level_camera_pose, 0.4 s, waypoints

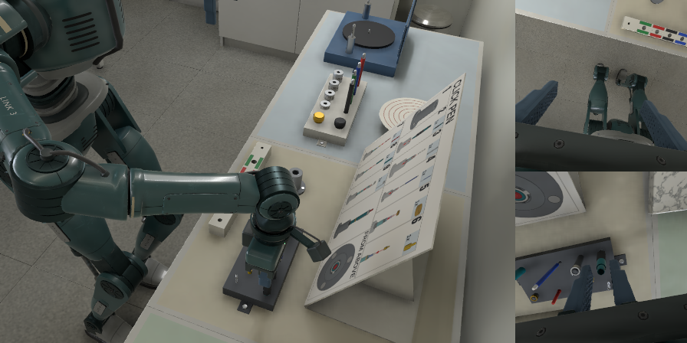R 46 714 468, 1 100 1, -35 1 -94, 24. L -56 465 962, 0 100 0, -35 0 -94, 110. Base. Camera 803, 3 70 71, 100 -4 0
R511679367501600501465501406024 L486616490500600500465500406110 B500500500

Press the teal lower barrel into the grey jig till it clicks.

R511679367501600501465501406000
